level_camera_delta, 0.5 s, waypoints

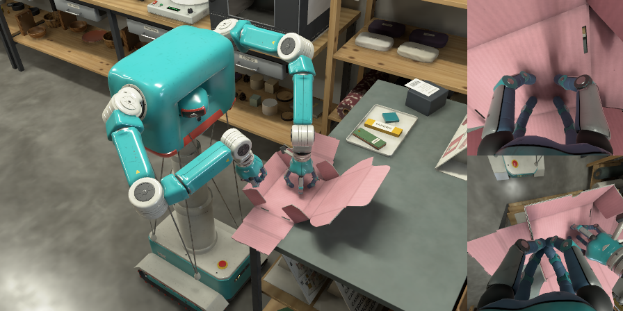R 12 1089 1155, 26 93 25, 96 -27 -1, 0, tips 0 -7 123, 9 0 123, 0 6 121, -8 0 123. L 163 1191 1232, 0 100 -2, 10 2 99, 43, tips 0 28 123, 28 0 123, 0 -28 123, -28 0 123. Base. Camera 1206, -4 65 76, 100 6 0

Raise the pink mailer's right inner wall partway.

R468500472481441469545t500479500i521500500m500524502r479500500 L497508500500500501504t500504502i501500501m500499500r498500501 B500500500
